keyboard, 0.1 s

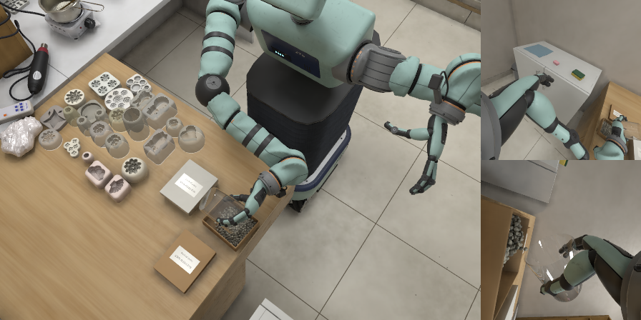R -49 929 350, -93 36 -6, -10 -41 -91, 67, tips 13 -2 104, 18 78 105, 3 78 105. L 302 702 372, -80 59 -9, -26 -22 94, 81, tips 13 31 89, 18 -110 90, 3 -111 91. Camera 1031, -1 88 47, 100 1 0

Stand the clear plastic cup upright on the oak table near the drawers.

R> a2 r2 w1 x15
